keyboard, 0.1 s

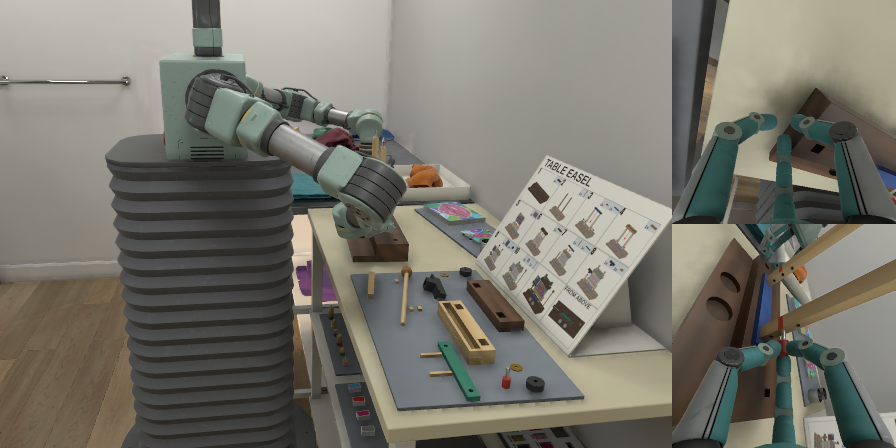R 128 470 1398, 36 28 89, 86 -47 -20, 7, tips 0 -12 146, 10 6 146, -10 5 146. L 108 523 1707, 1 100 -10, 90 -5 -43, 20, tips 0 18 146, 16 -9 147, -16 -9 147. Base. Camera 571, 1 33 94, 100 -2 0

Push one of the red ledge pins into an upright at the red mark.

R> z4
